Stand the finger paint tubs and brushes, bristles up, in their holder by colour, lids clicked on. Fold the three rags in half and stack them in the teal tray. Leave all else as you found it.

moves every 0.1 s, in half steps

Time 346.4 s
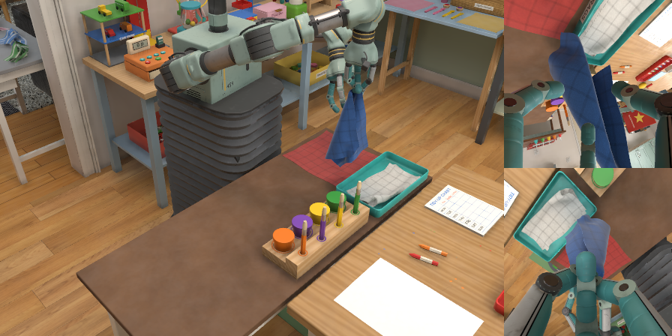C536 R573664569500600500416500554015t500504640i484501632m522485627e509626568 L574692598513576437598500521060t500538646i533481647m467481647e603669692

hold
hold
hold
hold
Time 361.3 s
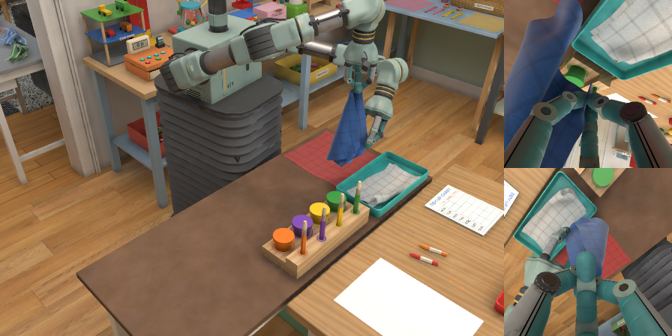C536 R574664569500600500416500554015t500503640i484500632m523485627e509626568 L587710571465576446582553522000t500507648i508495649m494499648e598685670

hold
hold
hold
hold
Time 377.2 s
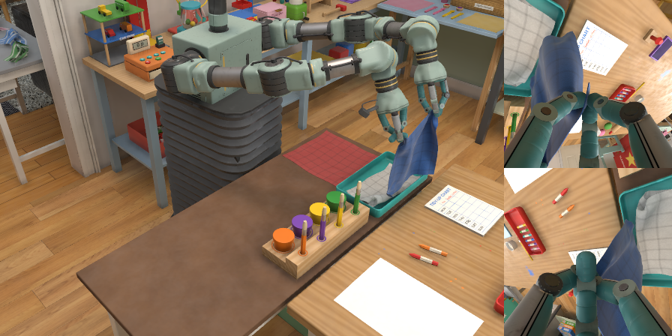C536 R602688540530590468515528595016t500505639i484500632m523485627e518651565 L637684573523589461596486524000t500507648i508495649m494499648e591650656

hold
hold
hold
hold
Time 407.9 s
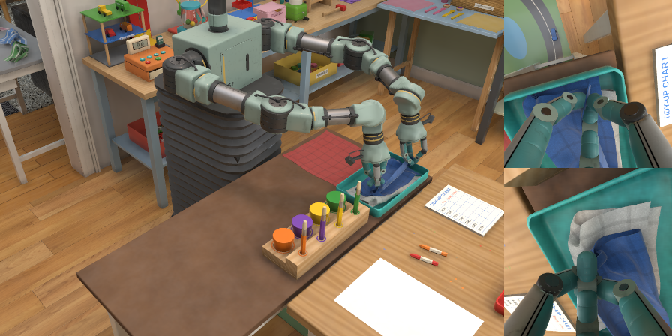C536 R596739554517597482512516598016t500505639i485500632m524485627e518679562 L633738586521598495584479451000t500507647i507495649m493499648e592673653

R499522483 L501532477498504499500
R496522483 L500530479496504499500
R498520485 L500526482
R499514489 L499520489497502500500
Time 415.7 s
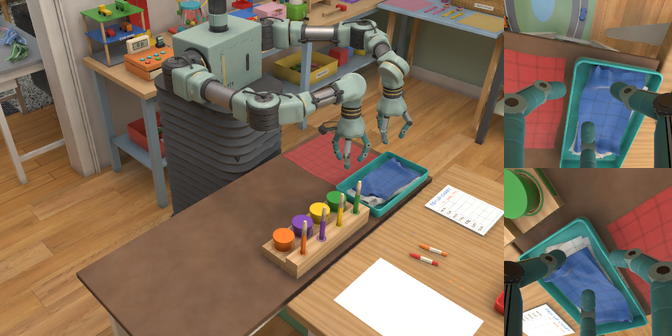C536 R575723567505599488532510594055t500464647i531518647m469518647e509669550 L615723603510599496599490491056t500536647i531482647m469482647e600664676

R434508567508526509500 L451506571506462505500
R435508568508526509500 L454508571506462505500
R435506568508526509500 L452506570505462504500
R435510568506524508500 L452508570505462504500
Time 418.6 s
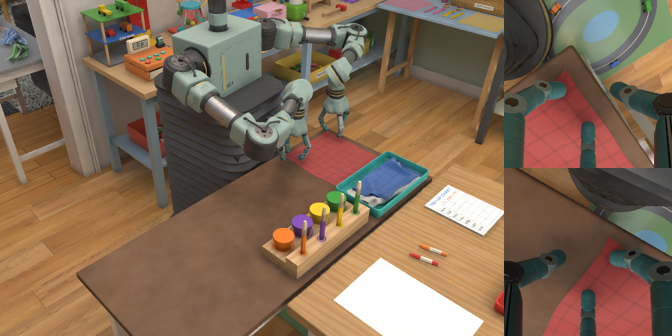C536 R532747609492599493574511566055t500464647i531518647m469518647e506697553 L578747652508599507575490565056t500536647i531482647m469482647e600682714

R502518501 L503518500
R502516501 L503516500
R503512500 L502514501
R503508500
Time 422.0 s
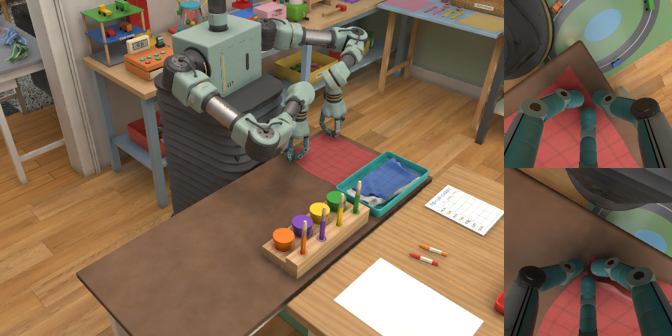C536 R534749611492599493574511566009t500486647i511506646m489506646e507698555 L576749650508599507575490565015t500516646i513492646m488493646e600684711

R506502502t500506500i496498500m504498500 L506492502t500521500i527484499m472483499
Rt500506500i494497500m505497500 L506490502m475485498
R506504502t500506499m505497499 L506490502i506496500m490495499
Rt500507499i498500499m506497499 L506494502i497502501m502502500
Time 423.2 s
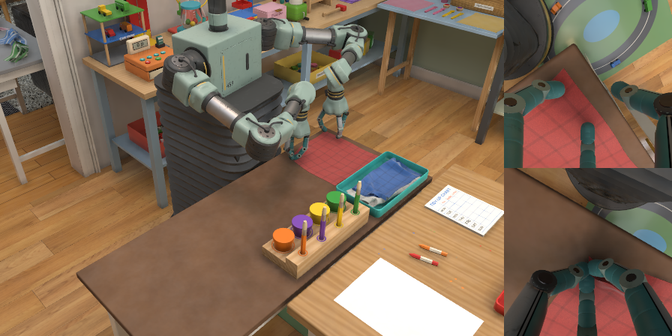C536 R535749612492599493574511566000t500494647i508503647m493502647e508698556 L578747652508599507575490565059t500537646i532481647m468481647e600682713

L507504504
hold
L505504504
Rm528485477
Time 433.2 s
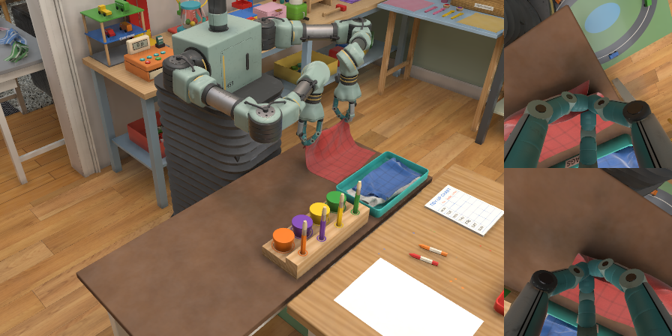C536 R545726602493599493573510568000t500495647i508503647m493502647e510679551 L585727640505600504572493569000t500506645i506497643m491495643e602672705

R532446467 L529446467
R533448465500498500500 L532446467
R533448465 L533448465
R533450465 L533450465
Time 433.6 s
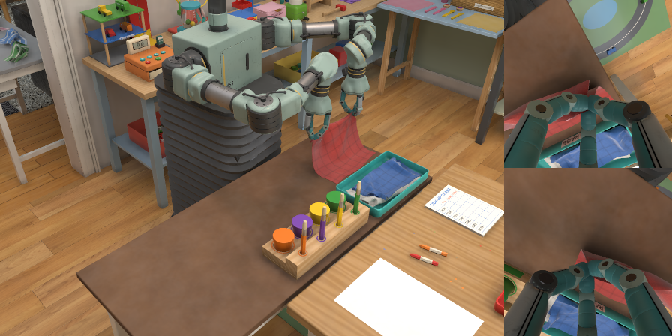C536 R550717596493599493572510569000t500495647i508503647m493502647e509670550 L590717634505600504572493569000t500506645i506497643m491495643e603665700

R533450462e491458492 L534452464
R533450462498500499500e488462489 L534452464498500499500
R533450462 L534452464
R534448464 L533450465
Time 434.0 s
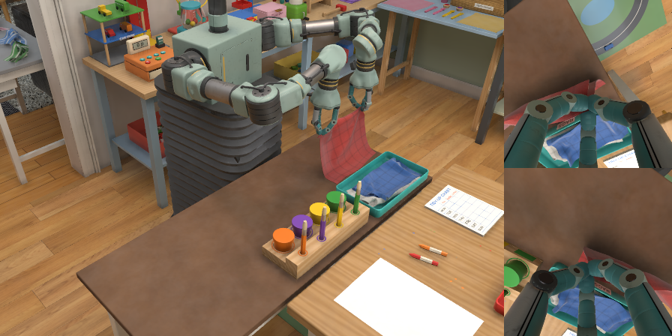C536 R554710590493599493572510569000t500495647i508503647m493502647e509663550 L594710629505600504572493569000t500506645i506497643m491495643e602659695

R534452464 L533454465498500499500
R533454465497498500500 L533454465
R533454465 L532454464498500499500
R530454465497500497500 L530454465498500499500
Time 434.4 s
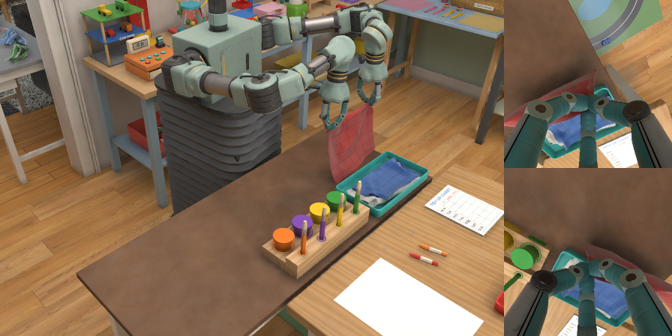C536 R560700583493599492572511569000t500495647i508503647m493502647e509655551 L600700622506600504572493569000t500506645i506497643m491495643e601653689

R530456465 L529456467497500497500
R529456467497500497500 L529456467497500497500
R529460467497500497500 L529460467495500496500
R528466468495500496500 L528466468
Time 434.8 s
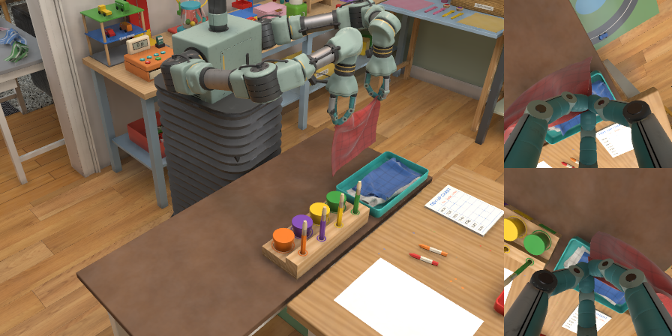C536 R564693578494599491572511569000t500495647i508503647m493502647e508648553 L604693616507600502572493569000t500506645i506497643m491495643e600648684

R528474468 L529474470498500496500
R530482468497500497500 L529482470498500496500
R530488468497500497500 L530490468
R532496467 L530496468497500497500
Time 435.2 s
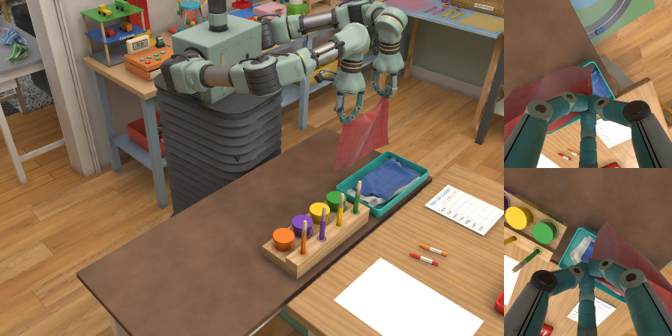C536 R569688571496599489572510568000t500495647i508502647m493502647e509644555 L609688610509600501571493570000t500506645i506497643m491496643e598645679

R530498468497500497500 L530500468497500497500
R530500468 L529502470
R529500472497500497500 L528502471497500497500
R528502474 L525502474
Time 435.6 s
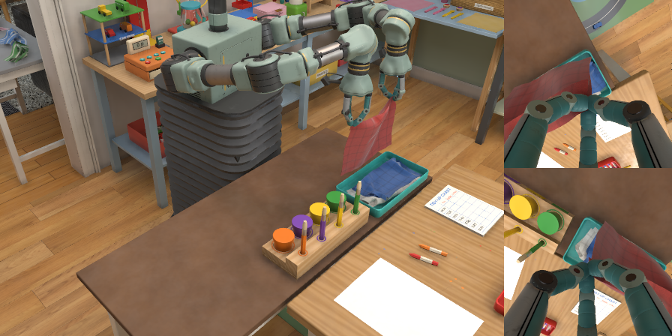C536 R573688566498599488572510568000t500495647i508502647m493502647e511644557 L614688605510599500571493570000t500506645i506497643m491496643e597645673

R524502479 L523502477
R517502483 L516502485498500499500
R509502492498500499500
hold
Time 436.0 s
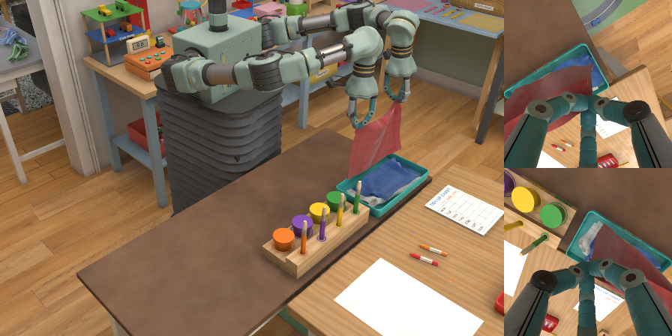C536 R576688563498599487572510568000t500495647i508502647m493502647e512644559 L616688602511599499571493570000t500506645i506497643m491496643e596645670

hold
L504504501
hold
hold
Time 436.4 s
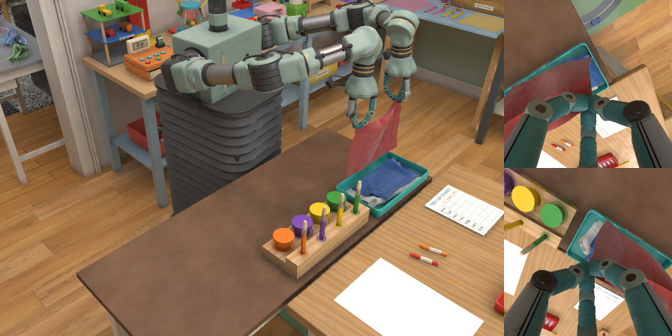C536 R576688563499599486572510568000t500495647i508502647m493502647e512644558 L617688602511599498571493570000t500506645i506497643m491496643e596645670

hold
hold
hold
hold
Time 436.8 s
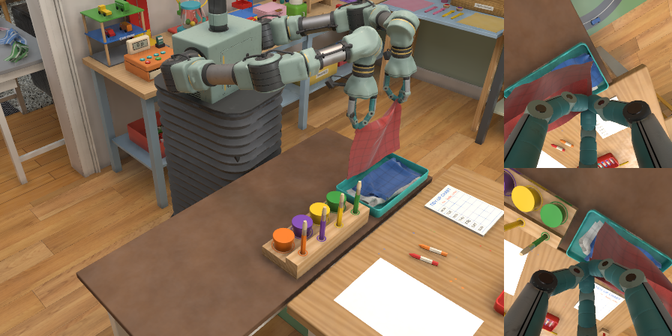C536 R576688563499599486572510568000t500495647i508502647m493502647e512644558 L617688602511599498571493570000t500506645i506497643m491496643e596645670

hold
hold
hold
hold
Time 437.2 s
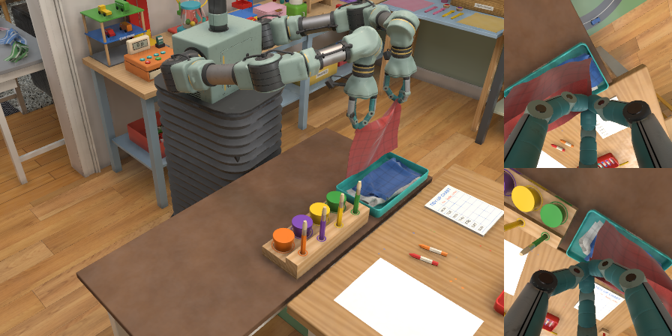C536 R576688563499599486572510568000t500495647i508502647m493502647e512644558 L617688602511599498571493570000t500506645i506497643m491496643e596645670

hold
hold
hold
hold
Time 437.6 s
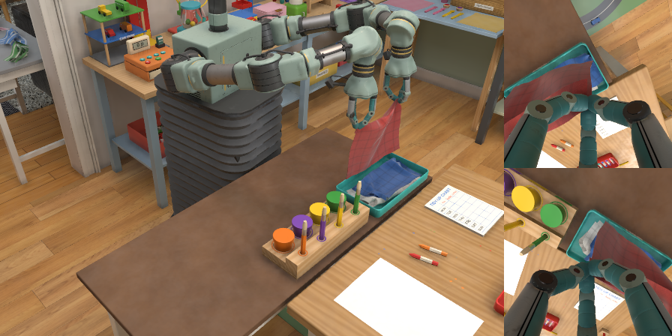C536 R576688563499599486572510568000t500495647i508502647m493502647e512644558 L617688602511599498571493570000t500506645i506497643m491496643e596645670

hold
hold
hold
hold
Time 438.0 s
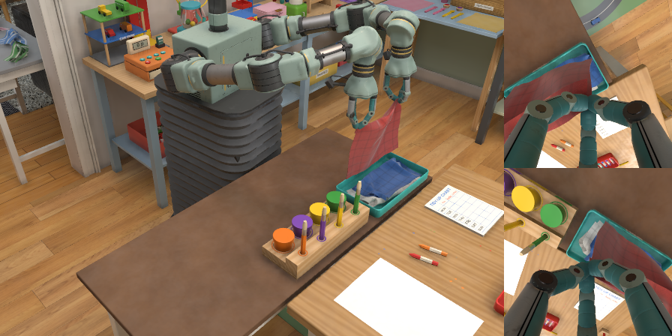C536 R576688563499599486572510568000t500495647i508502647m493502647e512644558 L617688602511599498571493570000t500506645i506497643m491496643e596645670

hold
hold
hold
hold
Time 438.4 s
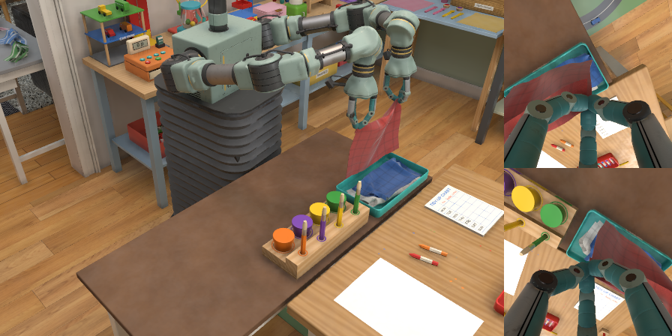C536 R576688563499599486572510568000t500495647i508502647m493502647e512644558 L617688602511599498571493570000t500506645i506497643m491496643e596645670

hold
hold
hold
hold
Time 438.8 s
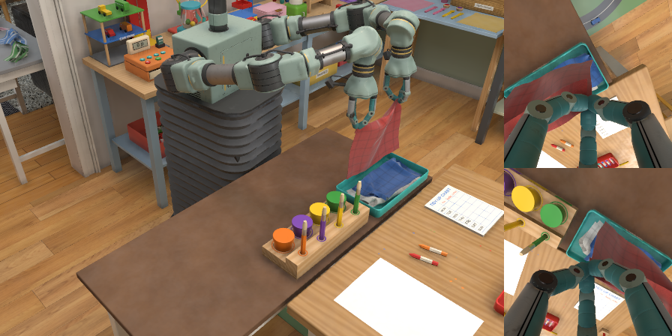C536 R576688563499599486572510568000t500495647i508502647m493502647e512644558 L617688602511599498571493570000t500506645i506497643m491496643e596645670

hold
hold
hold
R508500497 L503506500
R511502494 L500510500
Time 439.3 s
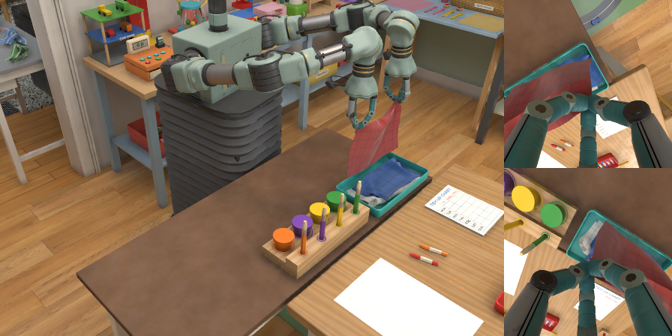C536 R576688563499599486572510568000t500495647i508502647m493502647e512644558 L616688602511599498571493570000t500506645i506497643m491496643e596645670

R514502491 L499514502
R512504489 L497514503
R512504489 L497514503
R512502489 L496514502
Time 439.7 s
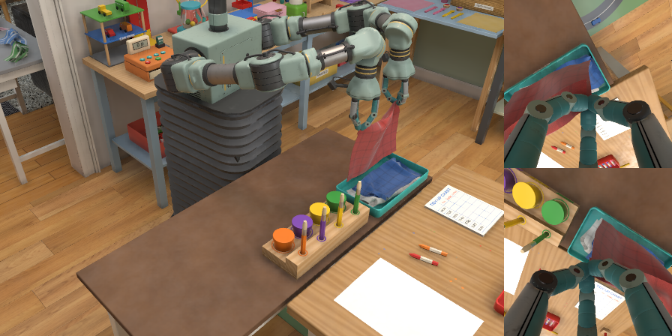C536 R578688561499599486572510568000t500495647i508502647m493502647e513644560 L615690602511599499571493570000t500506645i506497643m491496643e596646671

R512502489 L496514502
R512502489 L497512503
hold
L502506501
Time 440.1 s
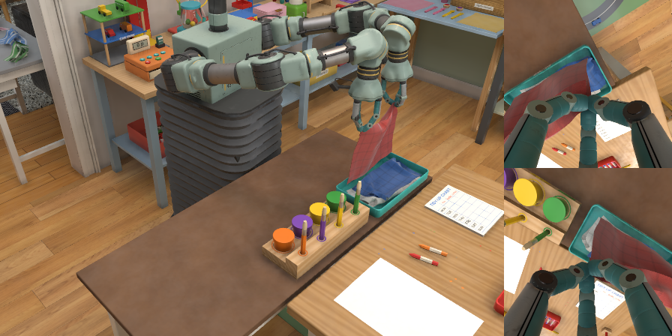C536 R579688559499599486572510568000t500495647i508502647m493502647e513644561 L615692603511599499571493570000t500506645i506497643m491496643e597647672

hold
hold
hold
hold
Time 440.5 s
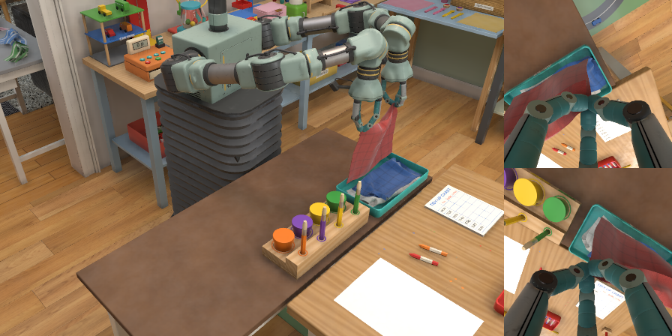C536 R579688559499599486572510568000t500495647i508502647m493502647e513644561 L615692603511599498571493570000t500506645i506497643m491496643e597647672

L503500500
hold
hold
hold
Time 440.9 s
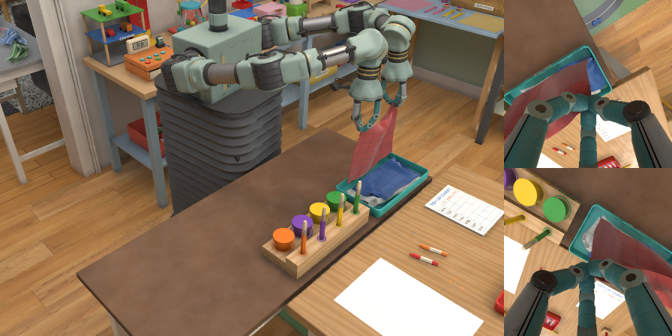C536 R579688559499599486572510568000t500495647i508502647m493502647e513644561 L614692602511599498571493570000t500506645i506497643m491496643e597647672

hold
hold
R506502500 L503504500
R508508497 L505508497
R511514494 L511514494
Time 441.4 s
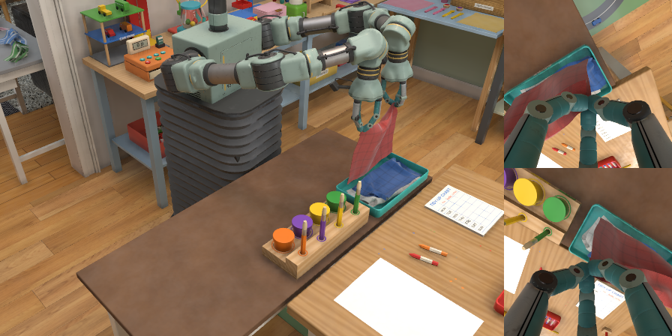C536 R579688559499599486572510568000t500495647i508502647m493502647e513644561 L614692602511599498571493570000t500506645i506497643m491496643e597647672

R514520491 L515518489498500499500
R515522489498500499500 L517520486
R515522489497500497500 L517520486497500497500
R515522489 L519522485
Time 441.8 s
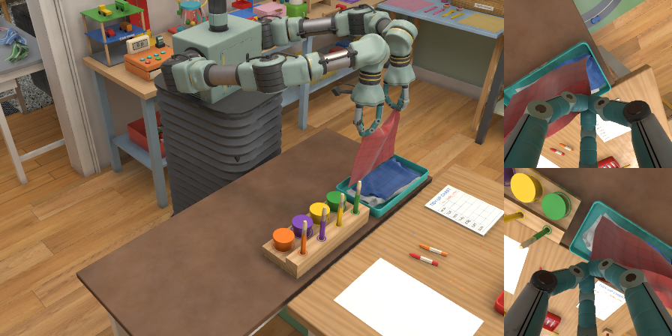C536 R581692558500599486572510568000t500495647i508502647m493502647e514647561 L617695600512599498571493570000t500506645i506497643m491496643e597649670

R515522489497500497500 L519522485495500496500
R518522489495500496500 L519524485495500496500
R518524489495500496500 L522524484495500496500
R519524487494500495500 L522524484495500496500
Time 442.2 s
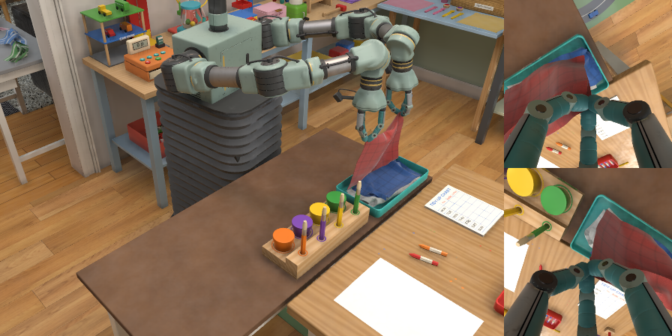C536 R582695556501599484573510568000t500495647i508502647m493502647e515649561 L619698598514599496571493570000t500506645i506497643m491496643e597652668

R517524486495500496500 L523526483494500495500m515508490
R519524487494500495500 L523526483494500495500
R519524487495500496500 L523526483494500495500
R519526487494500495500 L523526483493500496500
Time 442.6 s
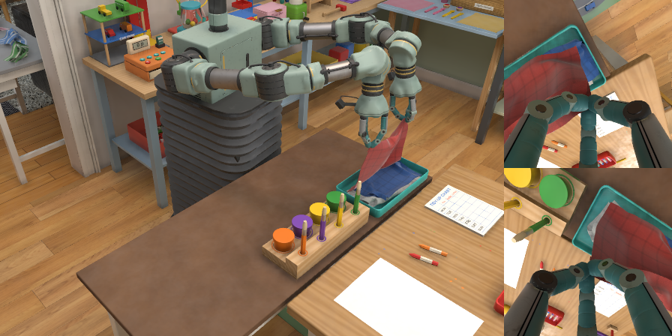C536 R585699553504598481573510568000t500495647i508502647m493502647e516652560 L623703595517598493571493570000t500506645i506497643m491496643e597655667

R519526485494500495500 L523528483494500495500
R519526485494500495500 L524528481494500495500
R519528485494500495500 L523528480495500496500
R520530486494500495500 L523530480495500496500
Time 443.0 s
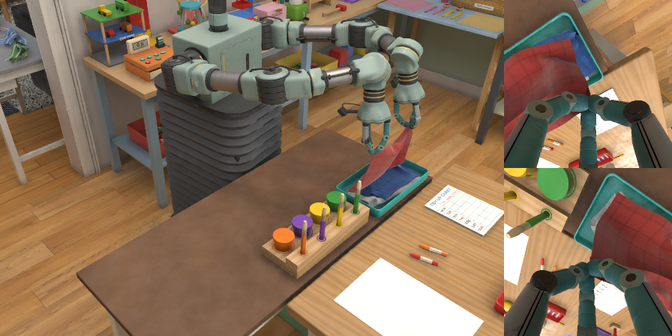C536 R588703551507597477573510567000t500495647i508502647m493502647e516655560 L627707591520597489571493570000t500506645i506497643m491496643e597659665

R522530484494500495500 L524532481494500495500
R522532484494500495500 L524534481494500495500
R522532484494500495500 L523534483494500495500
R520532486492500493500 L521532482495500496500
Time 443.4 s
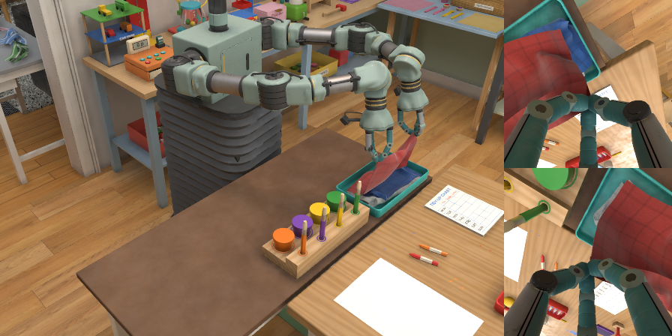C536 R591708548510596474574510567000t500495647i508502647m493502647e517659561 L630712588522596486571494571000t500506645i506497643m491496643e597663663

R520532483492500493500 L521534482495500496500
R519534485494500495500 L523532480494500495500
R520532483494500495500 L521534482494500495500
R520532486494500495500 L521534482494500495500
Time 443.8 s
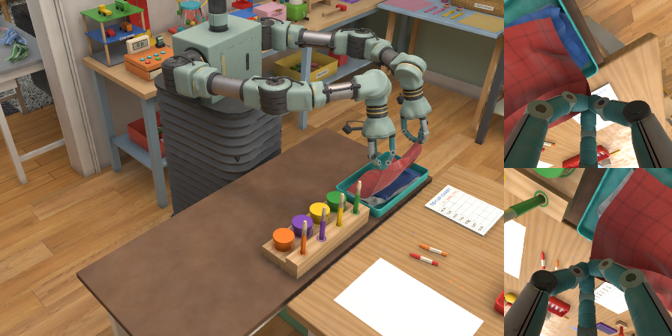C536 R593713545513595471574510567000t500495647i508502647m493502647e518663561 L633717585525596484570494571000t500506645i506497643m491496643e596667661

R519530485494500495500 L520530483495500496500
R516526488495500493500 L519528485497500497500
R511518491 L514518491
L508510497498500499500
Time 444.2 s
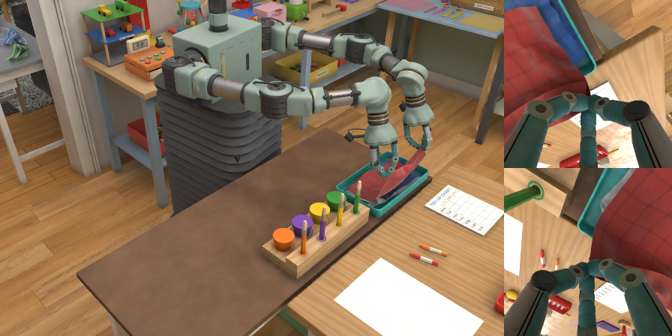C536 R596718543517593467574510566000t500495647i508502647m493502647e518667561 L637722582527595482570494571000t500506645i506497643m491496643e595670658

hold
hold
hold
R506510500500500503500 L503514500
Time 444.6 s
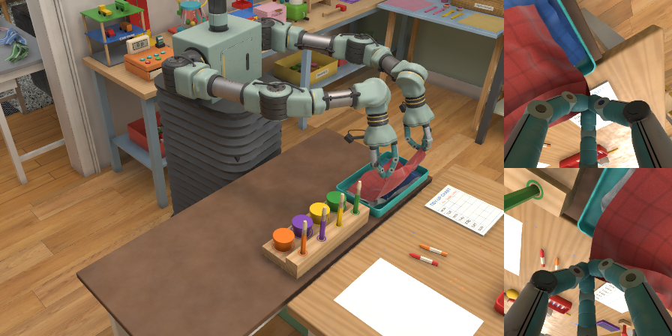C536 R596718543517593467574509566000t500495647i508502647m493502647e518667561 L637722582527594481570494571000t500506645i506497643m491496643e595671658

R504518501503500505500 L503524500
R500524506505500507500 L500530503502500501500
R496522507508500507500 L498526506503500503500
R491516513508500507500 L492518512506500505500
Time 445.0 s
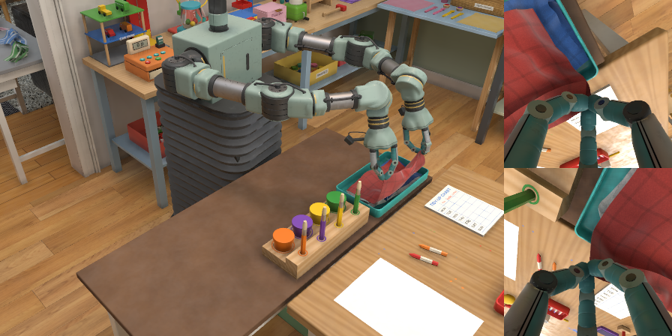C536 R595721543515594469574510566000t500495647i508502647m493502647e519668562 L636725582527594482570494571000t500506645i506497643m491496643e595673658

R487514515509500508500 L488514514508500507500
R486512519508500509500 L487510515509500508500
R486512519508500509500 L486510517508500509500
R486510519508500509500 L487508518508500509500
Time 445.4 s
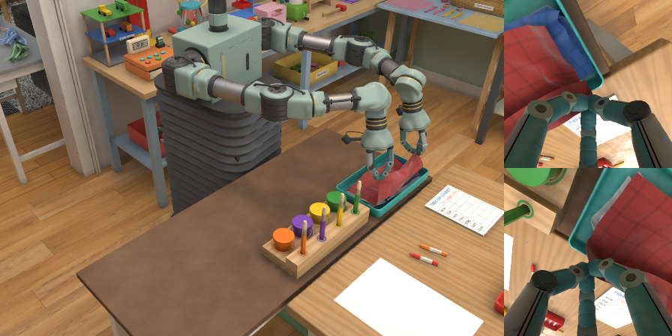C536 R592723547510596474574510567000t500495647i508502647m493502647e518669561 L634727585523596486570493571000t500506645i506497643m491496643e595672658

R486510519509500508500 L487510518508500509500
R484514518509500508500 L488510516509500508500
R484516518509500508500 L487514515509500508500
R486520517508500509500 L488516514509500508500
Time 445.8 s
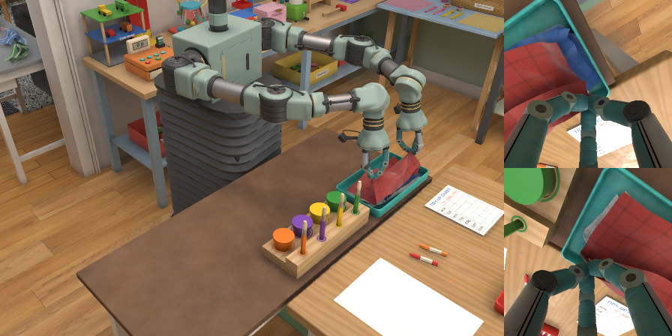C536 R589725550506598479573510568000t500495647i508502647m493502647e517669560 L631729588518598491571493570000t500506645i506497643m491496643e595672659

R487522518508500509500 L488518514508500509500
R489524519508500509500 L491518513508500509500
R489524519509500508500 L490520515506500508500
R488524516508500507500 L490520515508500507500
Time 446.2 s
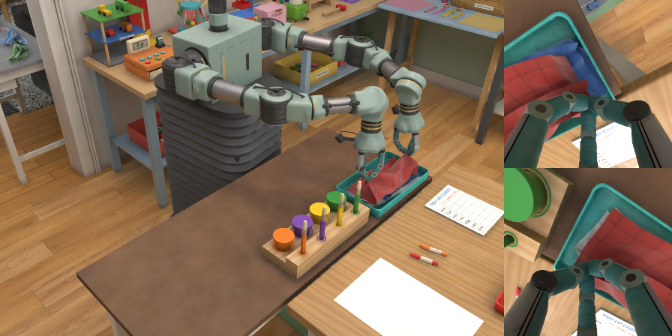C536 R586729553501599484573511568000t500495647i508502647m493502647e517671560 L628732590513599495571494570000t500506645i506497643m491496643e595673658

R487526515508500507500 L488520514508500507500
R488528514506500508500 L489520512510500506500
R491528513506500508500 L491520511510500506500
R492528512505500510500 L492522509510500504500
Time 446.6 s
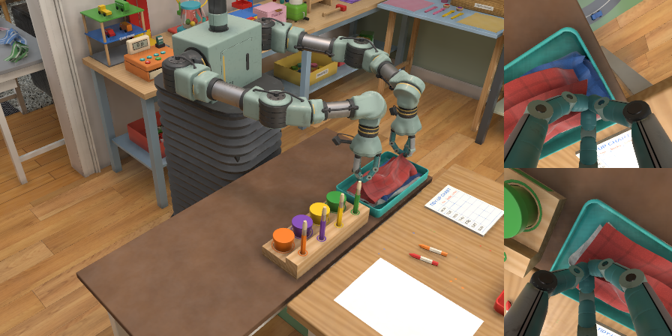C536 R583733556497599488572511568000t500495647i508502647m493502647e517673560 L626735593510599501571492570000t500506645i506497643m491496643e594674658

R495528512505500510500 L495524509510500504500
R494530510504500511500 L493524508511500502500
R496528507502500510500 L496522507511500502500
R499520504
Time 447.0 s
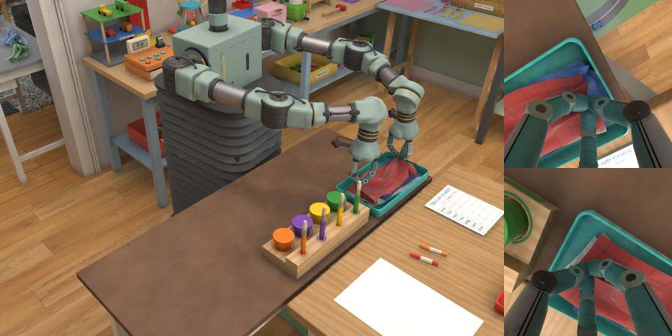C536 R581737558491599490571513569000t500495647i508502647m493502647e518675562 L625738594509599507571489569000t500506645i506497643m491496643e593675655

L500508503
hold
R504502501 L502502501
hold
